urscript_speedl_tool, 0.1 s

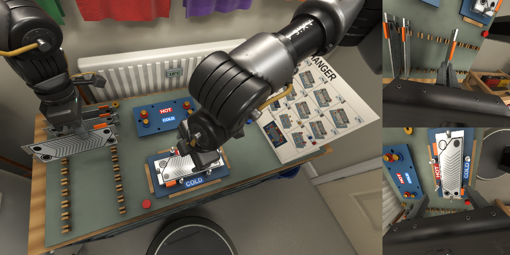R 46 465 177, -12 99 12, 45 16 -88, 88. L -233 461 216, 10 96 -25, 33 -27 -91, 3. Base. Camera 638, 10 87 48, 99 -12 0

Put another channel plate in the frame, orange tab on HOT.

speedl(in_tool([-0.028, -0.018, -0.076, 0.45, -0.25, -0.42]), a=5) # right
rq_move(50) # right
speedl(in_tool([0.132, 0.068, -0.026, -0.40, 0.21, -0.49]), a=5) # left
rq_move(255) # left
set_base([0.000, 0.000, 0.00])
